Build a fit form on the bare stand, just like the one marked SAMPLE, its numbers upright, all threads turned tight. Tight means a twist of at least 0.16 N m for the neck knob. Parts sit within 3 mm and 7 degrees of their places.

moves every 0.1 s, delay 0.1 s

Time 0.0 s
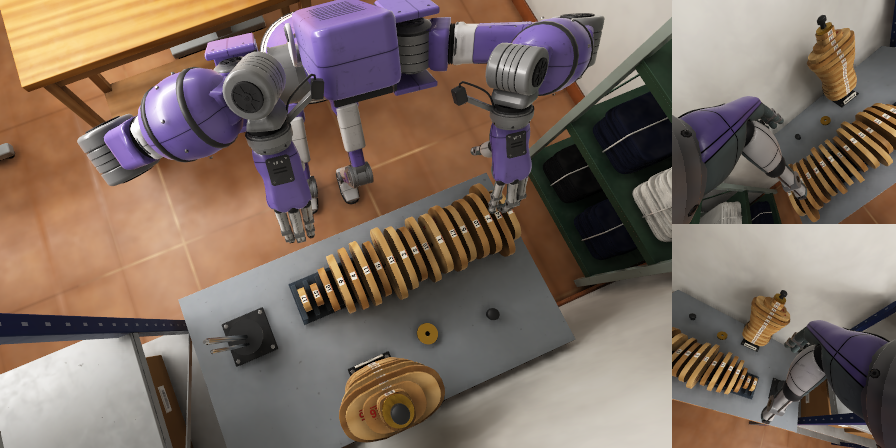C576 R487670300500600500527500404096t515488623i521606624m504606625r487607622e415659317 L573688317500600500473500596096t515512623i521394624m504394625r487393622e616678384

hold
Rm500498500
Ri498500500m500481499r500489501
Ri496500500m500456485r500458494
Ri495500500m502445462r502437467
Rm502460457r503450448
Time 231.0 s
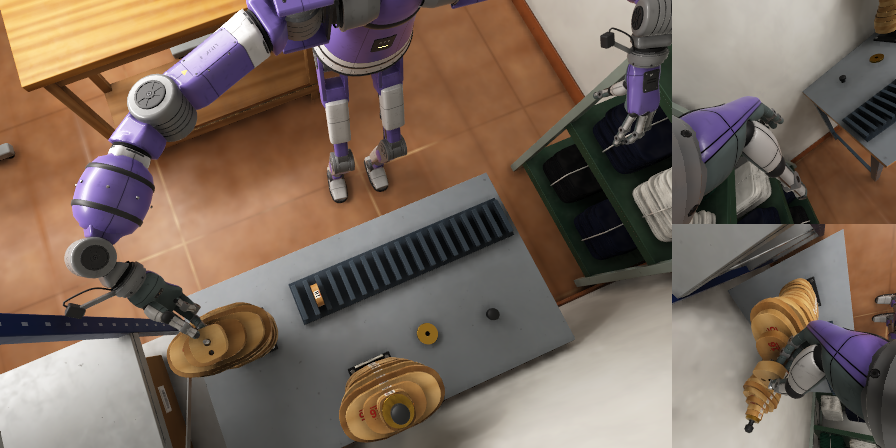C576 R440700245583502445498600501022t515526624i523565625m506560623r490542558e424674343 L654715364500600500470500596096t515512623i521394624m504394625r487393622e642661462

R498505507m501515504r500499505
R496506510m501515504
R495506510t500501500i501503500m501514503r500500502
R496505510m501505501
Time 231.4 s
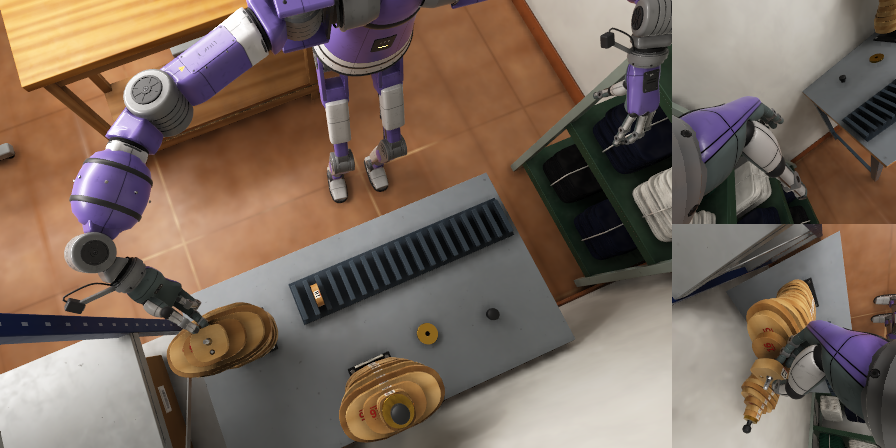C576 R439700247583503445498600502029t515525624i524567625m506572626r490540565e421674346 L654715364500600500470500596096t515512623i521394624m504394625r487393622e642661462

R496506510501500500500r500500501
R495503514502501499500m500495499
R494499520504502498500i499500500m499497498
R497501525507505497500i499498500m499493499
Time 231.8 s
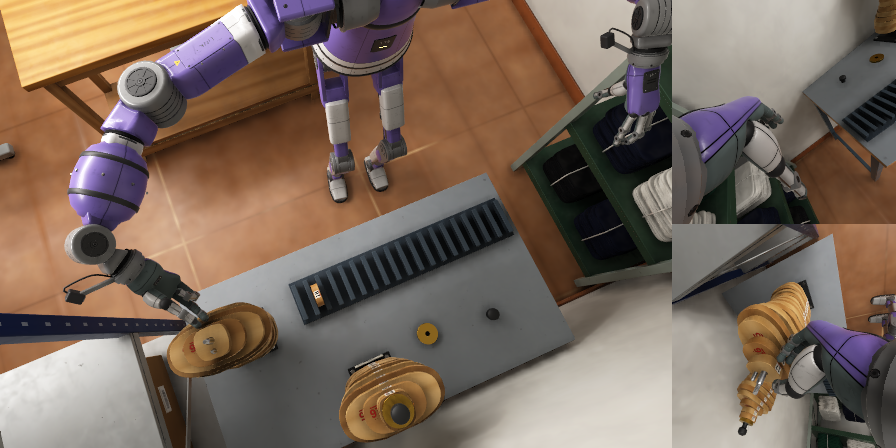C576 R437702251583503444498600503032t515526624i525570625m507576626r490540566e418674351 L655715364500600500470500596096t515512623i521394624m504394625r487393622e642661462

R505506528511509496500t501502500i499499500m500497499
R513512525514511495500t500499500m500499500
R519516521516512494500t500499500m500499500
R522518516516512494500t501509498i500495499m500495499r500500499
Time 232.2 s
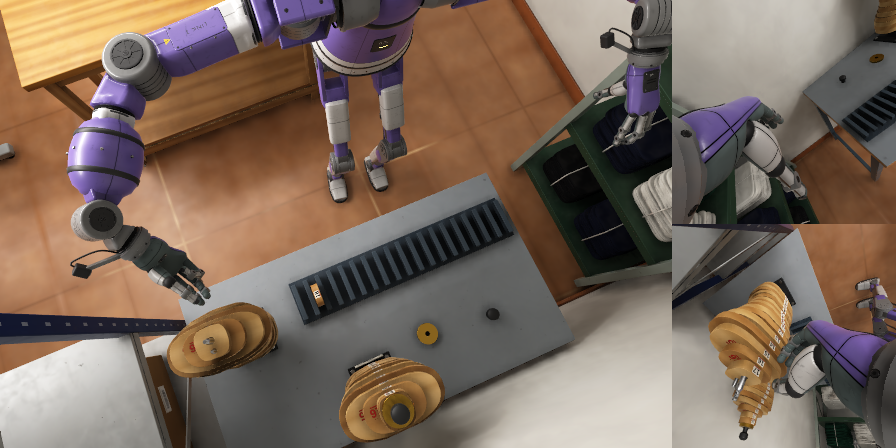C576 R438705262576508436505598517028t515527624i523568625m506570625r490540566e411670363 L654715364500600500470500596096t515512623i521394624m504394625r487393622e642661462

R522518515515512494500t500501500i500499500m500497500r499500500
R521518514515512494500t500505499i500497499m500497499r500500499
R521518514516512494500t499495501i500502501m500500501r500500501
R521518512516511494500
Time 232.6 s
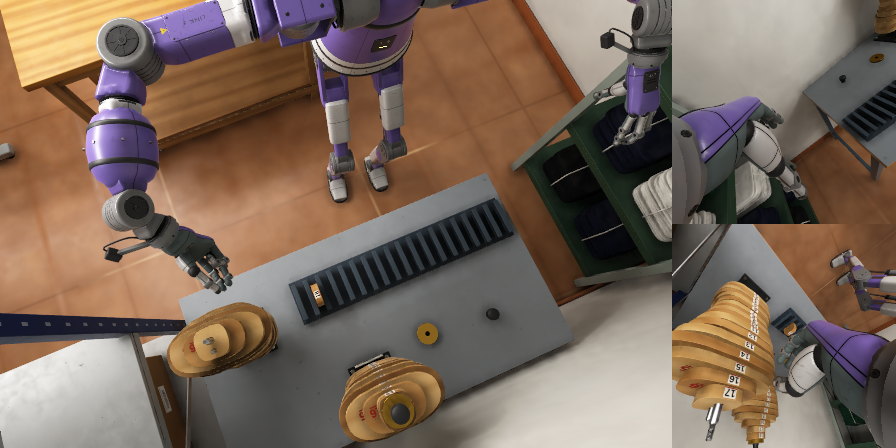C576 R446712268565517426517592536022t515530623i523566625m506567625r490540566e409668368 L654715364500600500470500596096t515512623i521394624m504394625r487393622e642661462

R521518511515511494500t500496501m500501501
R520518510515512494500
R520519510515512494500
R520519508515512494500
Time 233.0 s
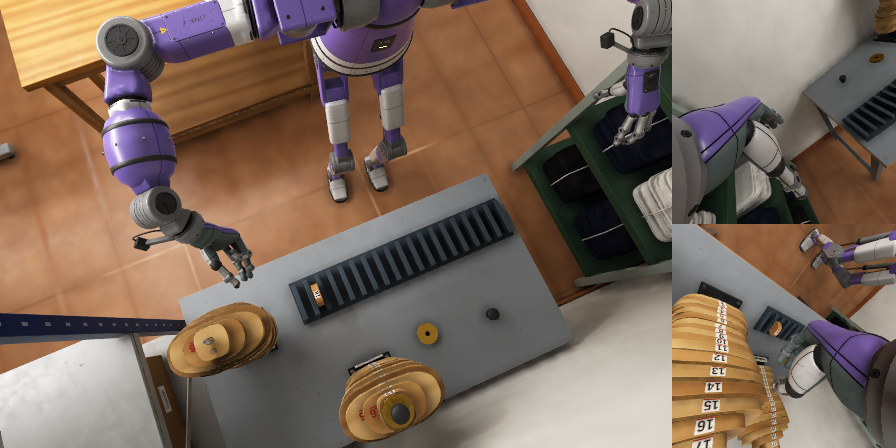C576 R454720273554529421532580551027t515526624i523568626m506567626r490540566e409668369 L654715364500600500470500596096t515512623i521394624m504394625r487393622e642661462

R519519507515512495500
R519519507516512494500
R519519506516512494500
R519520504515512494500
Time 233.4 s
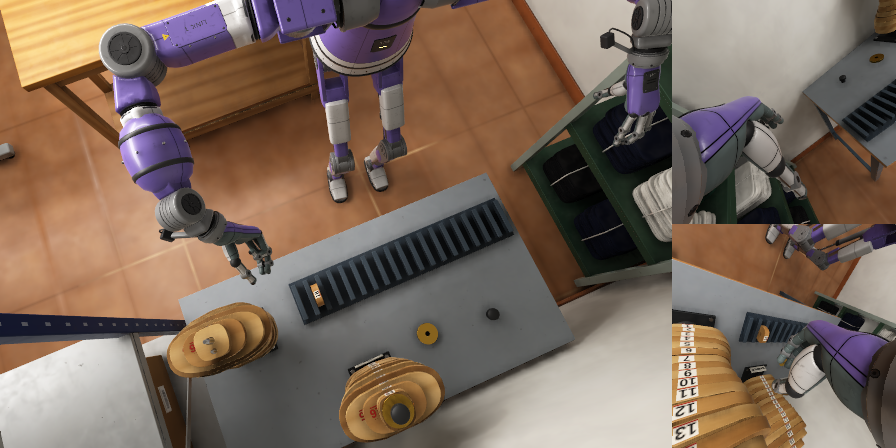C576 R462729276542543420548564560027t515526624i523568626m506567626r490540566e410670366 L654715364500600500470500596096t515512623i521394624m504394625r487393622e642661462

R519521503515512494500
R519522502515512494500
R518521501515512495500
R518522500515512494500
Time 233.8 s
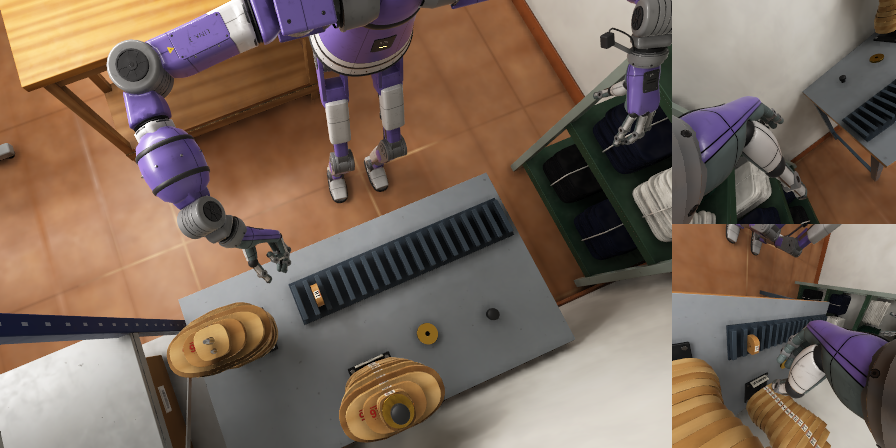C576 R470738278533557425563546563027t515526624i523568626m506567626r490540566e412674361 L654715364500600500470500596096t515512623i521394624m504394625r487393622e642661462

R518523499515512494500e510510483
R517524499515512494500
R518523497515512494500
R517525498515512495500
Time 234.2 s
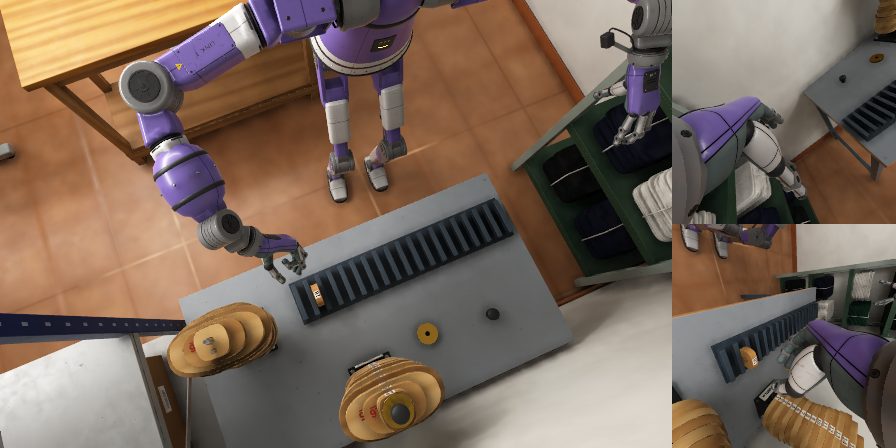C576 R476747278527569432575530559027t515526624i523568626m506567626r490540566e416679354 L654715364500600500470500596096t515512623i521394624m504394625r487393622e642661462

R518525497516512494500
R516526496515512494500
R516527494515512494500
R513525493511509496500
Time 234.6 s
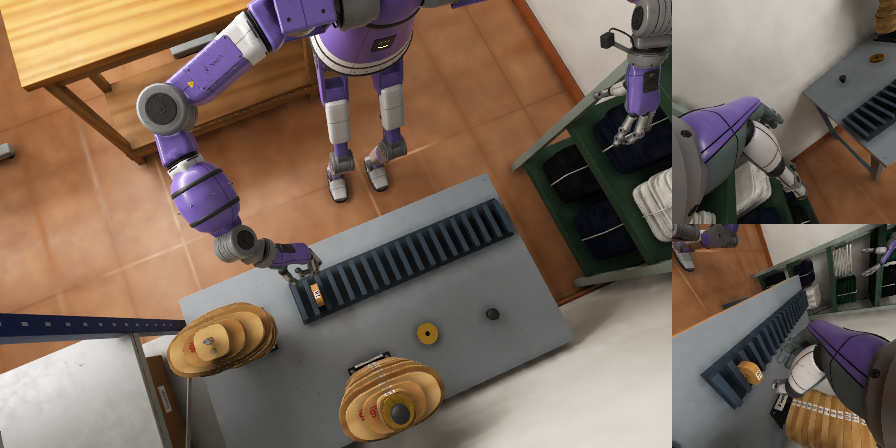C576 R484759277522582446587509548027t515526624i523568626m506567626r490540566e422685347 L654715364500600500470500596096t515512623i521394624m504394625r487393622e642661462

R509520493506505498500
R505513495503502499500
R502505498501501500500
hold
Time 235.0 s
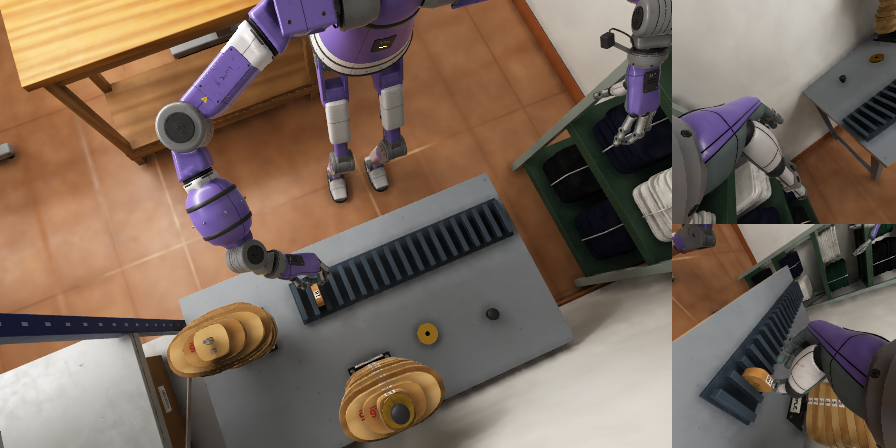C576 R488768275520587455591500541027t515526624i523568626m506567626r490540566e429691342 L654715364500600500470500596096t515512623i521394624m504394625r487393622e642661462

hold
hold
hold
R500504501
R499509502
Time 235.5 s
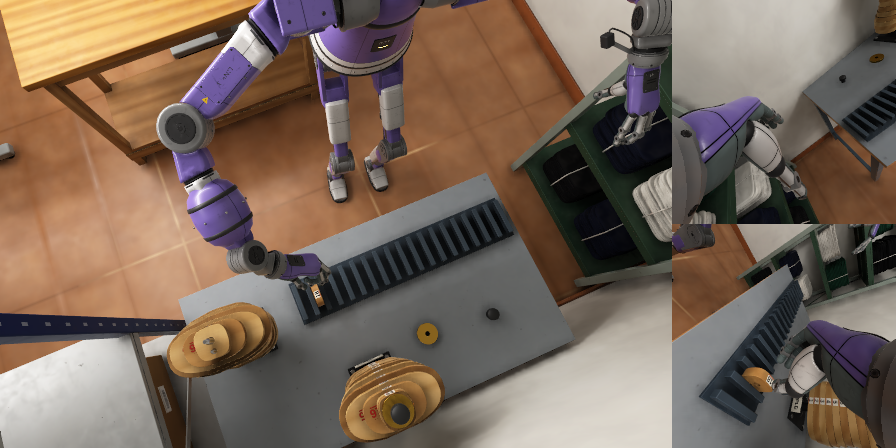C576 R488768275520587455591500540027t515526624i523568626m506567626r490540566e429691342 L654715364500600500470500596096t515512623i521394624m504394625r487393622e642661462

R500514501
R501516498
R504518495
R504519492
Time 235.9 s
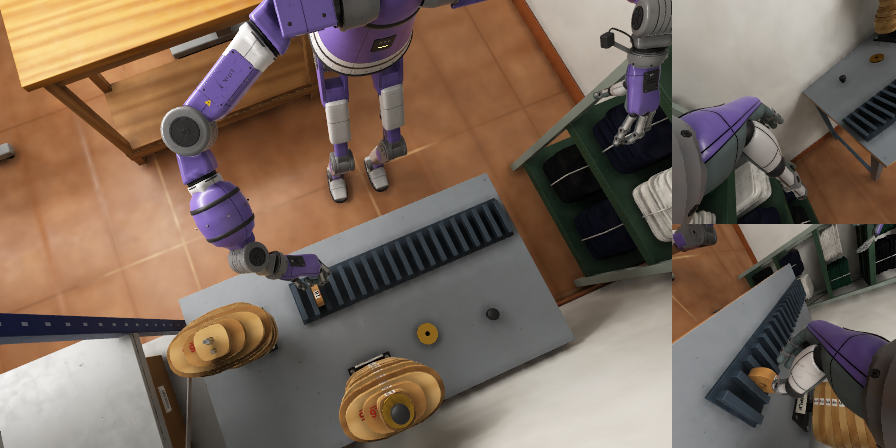C576 R488773275520587454591500540027t515526624i523568626m506567626r490540566e430694342 L654715364500600500470500596096t515512623i521394624m504394625r487393622e642661462

R504517492
R503513493t500503500i500496500m500497500
R502508495t500505500i500494500m500494500
R501506497t500505500i500494500
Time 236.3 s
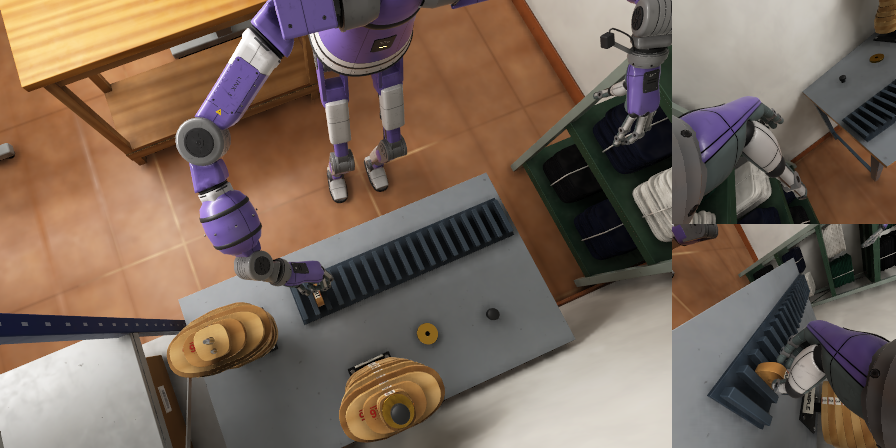C576 R490779272520587455591500541026t515527624i523567626m506567626r490540566e436699339 L654715364500600500470500596096t515512623i521394624m504394625r487393622e642661462

Rt500504500i500494500m500494500
Rt500504500i500494500m500494500
Rt500501499i500498499m500499499
Rt501511497i499495498m500496498r500500498
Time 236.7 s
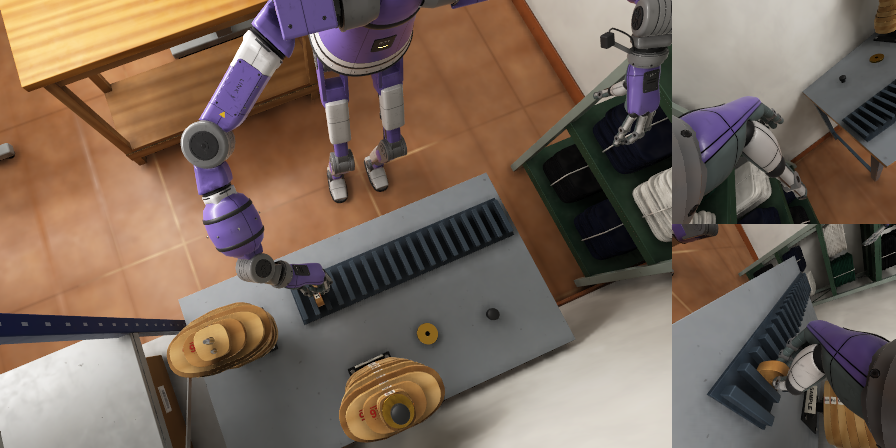C576 R490781271520587455591500540016t515530625i524560626m506560626r490540566e437700339 L654715364500600500470500596096t515512623i521394624m504394625r487393622e642661462

R500501500t502521493i498491497m499492496r500500497
R500499500t503526490i498488495m499489494r500500497
R499492503i498487495m499488494r500500497
R497483506499499500500t503525491i498486495r500500497
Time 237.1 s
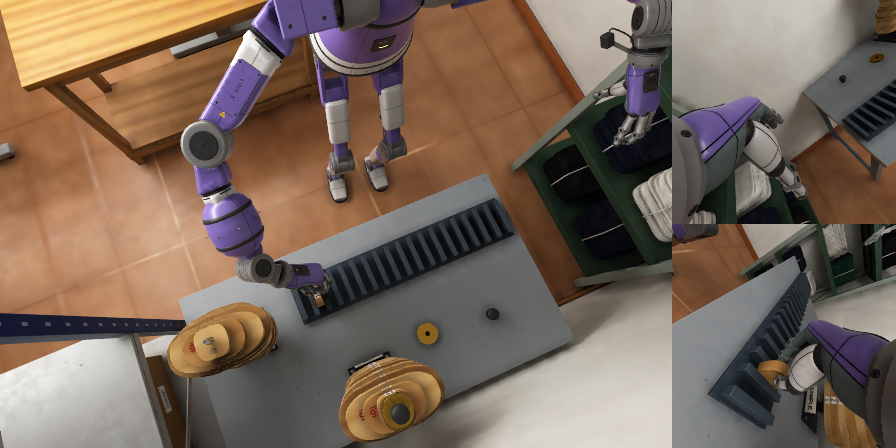C576 R490781271520587454591500540013t515532624i523560626m506560625r490540564e437700339 L654715364500600500470500596096t515512623i521394624m504394625r487393622e642661462

R496475509498495504500r500500497
R496472511496491508500r500500497
R496472510495487511500
R497477508494486511500r500501497
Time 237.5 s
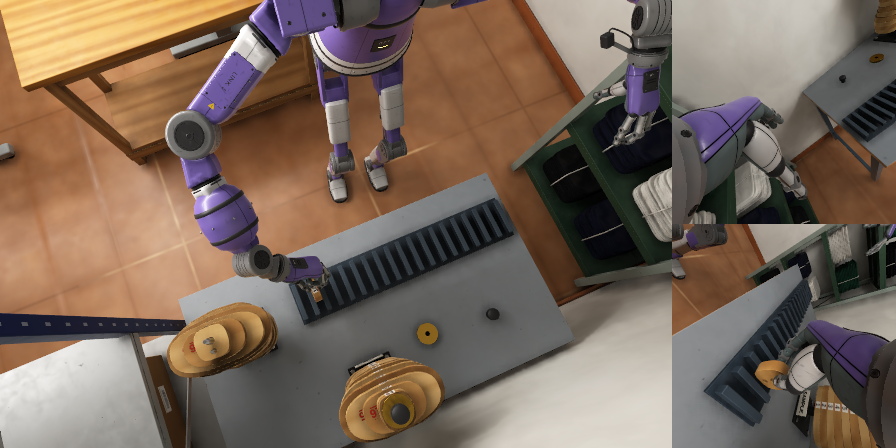C576 R488772274518586453588507546013t515532624i524560626m506560625r490540560e431692341 L654715364500600500470500596096t515512623i521394624m504394625r487393622e642661462

R497479506493485511500
R497482506493486511500
R497480505492486510500r500501499
R497478505491485510500
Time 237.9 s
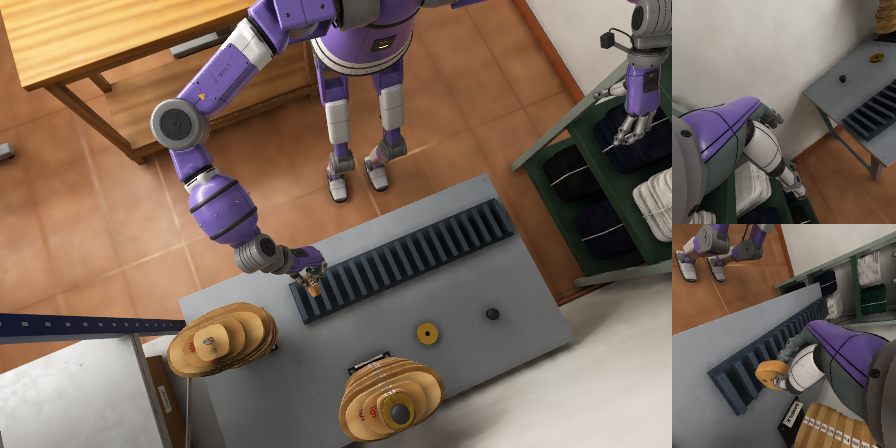C576 R487763277515584448575525561013t515532624i524560626m506560625r490541557e428686341 L654715364500600500470500596096t515512623i521394624m504394625r487393622e642661462

R497477504490485510500e493485504
R496476503490485509500t503525490r500501499e493485504
R496477503490486508500
R496477503490486508500
